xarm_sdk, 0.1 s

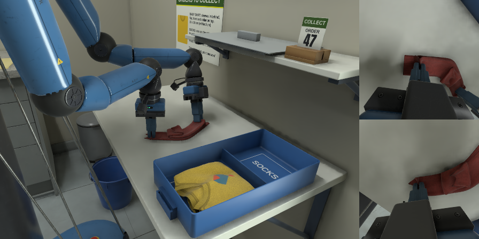R 351 58 834, 0 1 -100, 96 -27 0, 3. L 535 92 850, 0 -38 -92, -82 -54 22, 4. Base. Camera 222 -693 1257, 26 86 -44, 96 -29 1
right.set_servo_cartesian([350.8, 57.5, 834.3, -179.9, -0.4, 74.4])
right.set_gripper_position(29)
left.set_servo_cartesian([535.3, 92.3, 850.2, 166.7, -18.3, -52.4])
left.set_gripper_position(35)
base.move(0.0, 0.0, 0.0)

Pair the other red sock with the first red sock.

right.set_servo_cartesian([352.9, 55.6, 836.0, -179.7, -0.7, 74.4])
right.set_gripper_position(30)
left.set_servo_cartesian([535.7, 92.1, 849.9, 166.6, -18.2, -52.4])
left.set_gripper_position(26)
base.move(0.1, 0.2, 0.0)
